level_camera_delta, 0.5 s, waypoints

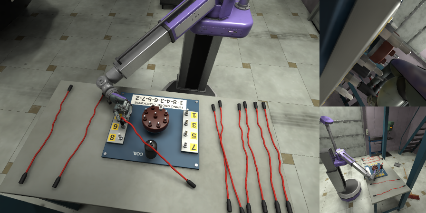R -158 741 441, -2 3 -100, 100 -1 -2, 7, tips 9 38 120, 23 60 122, 5 59 124, -8 28 64, -17 31 56. Base. Camera 823, 2 82 57, 100 -2 0

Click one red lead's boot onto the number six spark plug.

R500512497502500501493t515548463i495470486m498468479r500501498l501500502 B500500500
